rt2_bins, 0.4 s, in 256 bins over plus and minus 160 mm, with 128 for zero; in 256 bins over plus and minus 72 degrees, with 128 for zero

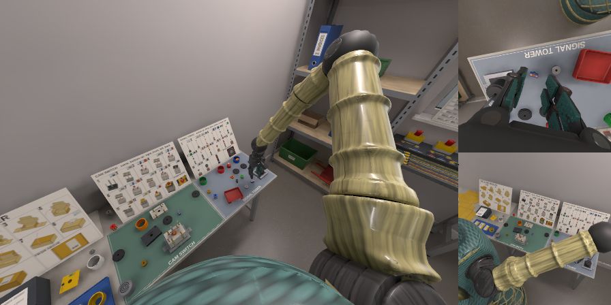R 660 -407 102, -1 0 -100, 11 99 0, 38. Base. Camera 128 -31 838, 70 -27 -66, -36 -93 0

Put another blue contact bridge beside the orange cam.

0 119 129 103 128 128 128 169 128 128 128
